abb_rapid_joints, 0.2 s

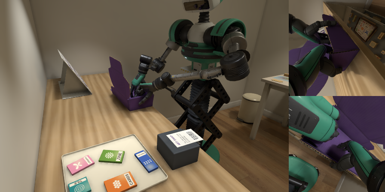R joints 28 21 -41 111 20 -101 42, 410 -65 37, -33 -3 -94, 94 5 -33, 72, tips 20 22 126, 21 105 125, 5 113 124, -12 107 121, -28 103 103. L joints 72 49 -101 113 14 -27 3, 485 44 42, 71 2 -70, -3 100 0, 37, tips 15 -22 124, 23 -77 125, 6 -70 125, -10 -41 61, -22 -40 55. Torso joints 293. Base. Camera 857 893 475, -40 -83 -39, -90 43 1
T_ROB_R: MoveAbsJ [27.9,20.5,-40.6,111.3,20.2,-101.0,41.8], vmax, fine, tool0;
T_ROB_R: g_MoveTo 72.2;
T_ROB_R: Set_thumb [20.4,21.6,125.9];
T_ROB_R: Set_index [21.3,104.5,124.6];
T_ROB_R: Set_middle [4.8,113.1,123.7];
T_ROB_R: Set_ring [-12.5,106.8,121.2];
T_ROB_R: Set_little [-27.9,103.3,102.8];
T_ROB_L: MoveAbsJ [72.1,49.0,-101.2,113.1,14.1,-27.0,2.6], vmax, fine, tool0;
T_ROB_L: g_MoveTo 36.6;
T_ROB_L: Set_thumb [14.9,-22.1,123.8];
T_ROB_L: Set_index [23.5,-77.1,125.2];
T_ROB_L: Set_middle [6.3,-70.3,124.6];
T_ROB_L: Set_ring [-10.0,-41.2,60.5];
T_ROB_L: Set_little [-21.6,-40.3,54.7];
Set_torso [293.3];
Set_base [0.0,0.0,0.0];

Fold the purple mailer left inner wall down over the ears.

T_ROB_R: MoveAbsJ [28.1,20.1,-40.3,109.4,21.4,-101.3,41.2], vmax, fine, tool0;
T_ROB_R: g_MoveTo 70.7;
T_ROB_R: Set_thumb [19.9,23.3,125.8];
T_ROB_R: Set_index [21.3,106.2,123.9];
T_ROB_R: Set_middle [5.0,111.7,124.8];
T_ROB_R: Set_ring [-12.4,106.5,121.7];
T_ROB_R: Set_little [-28.2,104.5,101.8];
T_ROB_L: MoveAbsJ [72.3,48.6,-101.6,111.6,14.6,-26.6,2.3], vmax, fine, tool0;
T_ROB_L: g_MoveTo 21.1;
T_ROB_L: Set_thumb [16.9,-43.5,118.4];
T_ROB_L: Set_index [22.5,-67.6,123.7];
T_ROB_L: Set_middle [5.3,-59.3,121.7];
T_ROB_L: Set_little [-21.5,-40.3,54.1];
Set_base [0.1,0.0,0.0];
